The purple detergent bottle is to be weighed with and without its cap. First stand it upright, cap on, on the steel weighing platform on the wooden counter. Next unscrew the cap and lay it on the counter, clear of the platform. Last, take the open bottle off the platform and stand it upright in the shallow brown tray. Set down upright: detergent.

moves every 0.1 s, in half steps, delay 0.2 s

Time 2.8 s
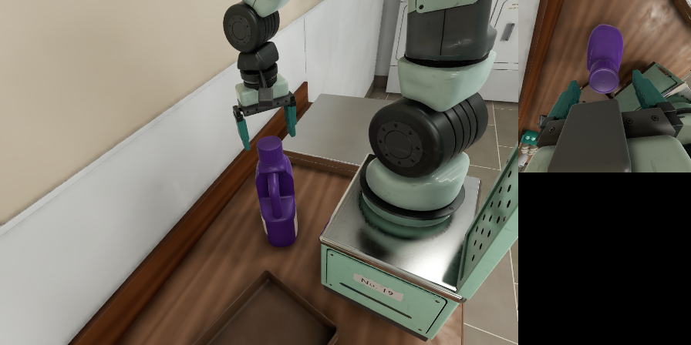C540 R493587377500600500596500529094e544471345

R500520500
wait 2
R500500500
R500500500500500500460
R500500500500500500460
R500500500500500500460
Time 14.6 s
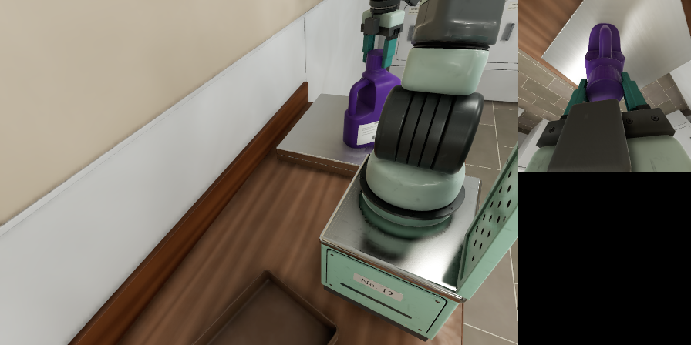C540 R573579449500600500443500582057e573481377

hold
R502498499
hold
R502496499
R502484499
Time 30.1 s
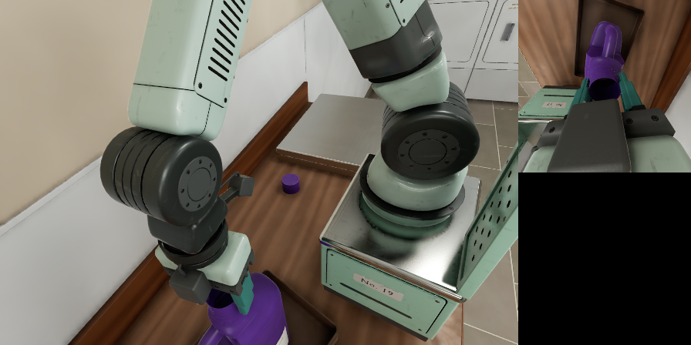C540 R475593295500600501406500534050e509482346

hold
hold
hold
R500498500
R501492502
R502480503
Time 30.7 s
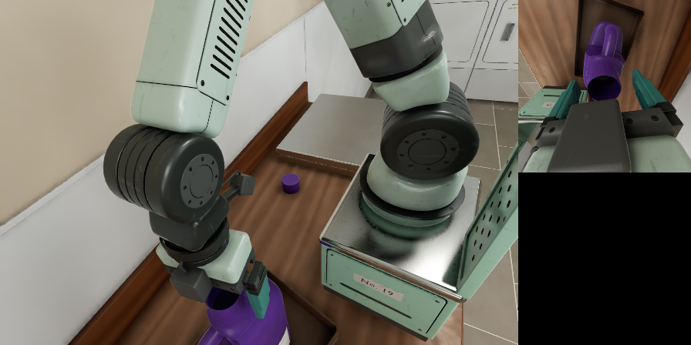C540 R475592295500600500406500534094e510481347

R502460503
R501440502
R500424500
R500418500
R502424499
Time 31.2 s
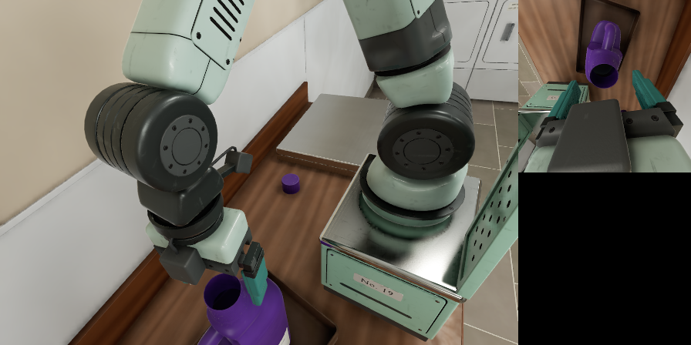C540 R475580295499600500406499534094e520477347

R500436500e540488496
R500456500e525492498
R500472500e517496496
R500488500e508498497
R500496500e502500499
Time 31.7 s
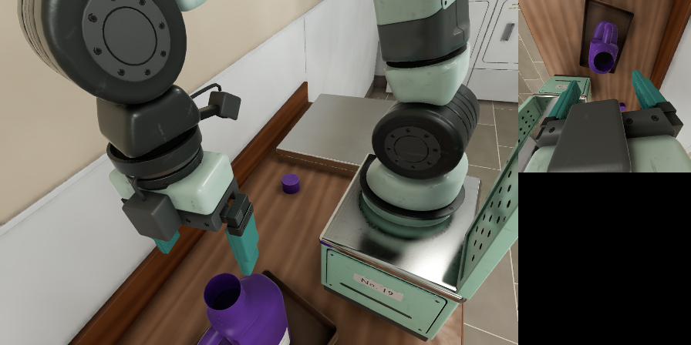C540 R475565295500600500406499534094e530473346

hold
hold
hold
hold
hold
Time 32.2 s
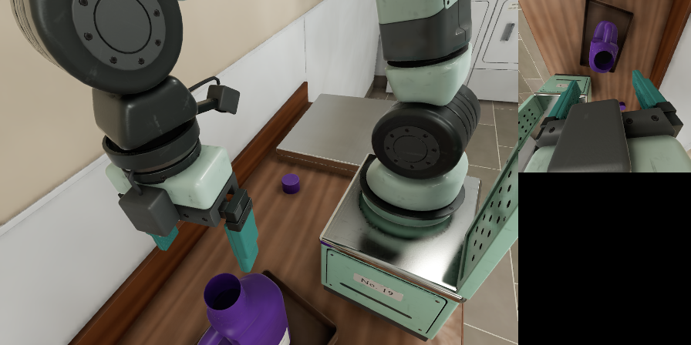C540 R475564295500600500406500534094e531473345

hold
hold
hold
hold
hold
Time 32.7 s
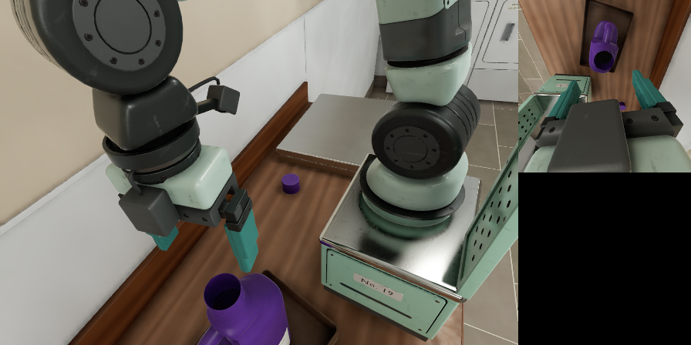C540 R475564295500600500406500534094e531473345

done
